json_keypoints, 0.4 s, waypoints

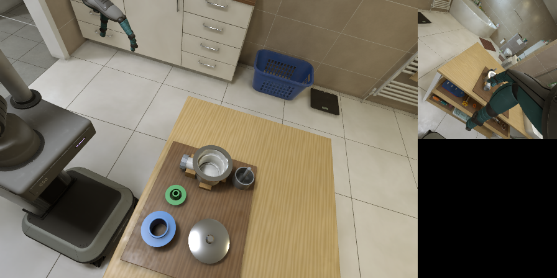R 242 317 315, 1 0 -100, 100 0 1, 81, tips 13 -10 103, 18 89 104, 3 90 105. Base. Camera 639 -133 698, -10 56 -82, 92 37 14
{"arm": {"points": [241.5, 317.0, 434.7, 191.9, 317.0, 314.4, 292.5, 317.1, 315.0], "thumb": [12.6, -10.3, 103.3], "index": [17.8, 89.0, 104.3], "middle": [3.4, 89.6, 105.3]}, "base": [0.0, 0.0, 0.000]}

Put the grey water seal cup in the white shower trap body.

{"arm": {"points": [247.2, 320.8, 432.5, 197.1, 320.6, 312.5, 297.7, 320.6, 312.6]}, "base": [59.7, 44.6, 0.000]}
